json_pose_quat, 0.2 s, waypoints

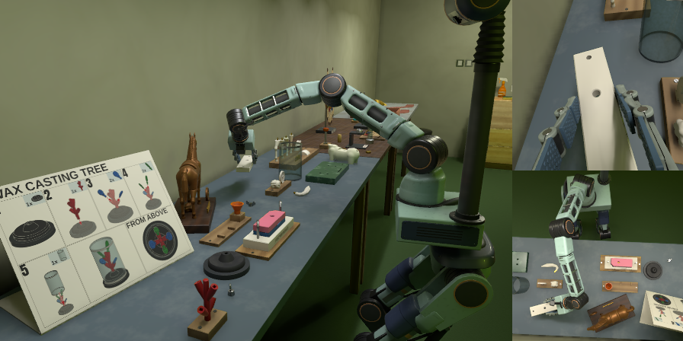R 691 -264 127, 12 -72 -69, -99 -17 0, 52. Base. Camera 159 1335 554, 28 -92 -27, -96 -29 -1
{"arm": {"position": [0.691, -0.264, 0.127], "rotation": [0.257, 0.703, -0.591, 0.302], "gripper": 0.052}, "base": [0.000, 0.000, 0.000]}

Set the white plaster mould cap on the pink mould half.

{"arm": {"position": [0.638, -0.263, 0.131], "rotation": [0.267, 0.688, -0.608, 0.291], "gripper": 0.041}}
